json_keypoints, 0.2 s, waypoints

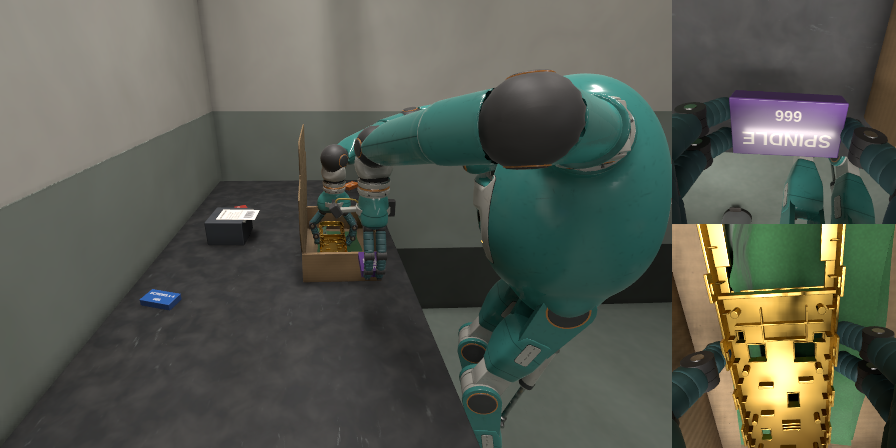R 514 59 38, 1 -1 -100, -95 -32 -1, 70, tips 0 -46 146, 12 41 146, -12 41 146. L 366 299 127, -1 0 -100, 31 -95 0, 69, tips 0 46 145, 12 -41 146, -12 -41 146. Base. Camera 268 913 495, 24 -87 -42, -96 -27 1
{"right": {"points": [512.8, 59.5, 157.9, 556.7, 73.1, 38.2, 471.2, 44.4, 37.6], "thumb": [0.0, -46.2, 145.7], "index": [11.5, 41.0, 146.3], "middle": [-11.5, 41.2, 146.4]}, "left": {"points": [367.0, 299.2, 247.3, 379.5, 256.2, 127.4, 351.9, 341.2, 127.3], "thumb": [0.0, 45.7, 145.4], "index": [11.5, -40.7, 146.4], "middle": [-11.5, -40.9, 146.3]}, "base": [0.0, 0.0, 0.000]}

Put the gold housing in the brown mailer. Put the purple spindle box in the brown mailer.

{"right": {"points": [512.5, 59.3, 146.9, 549.8, 70.7, 27.3, 478.3, 46.7, 26.5], "thumb": [0.0, -43.2, 145.7], "index": [11.5, 38.0, 146.3], "middle": [-11.5, 39.2, 146.4]}, "left": {"points": [366.9, 299.2, 247.5, 377.2, 263.2, 127.5, 354.1, 334.2, 127.5], "thumb": [0.0, 34.5, 144.6], "index": [11.5, -29.8, 145.3], "middle": [-11.5, -32.1, 145.5]}, "base": [-0.1, 0.0, 0.000]}
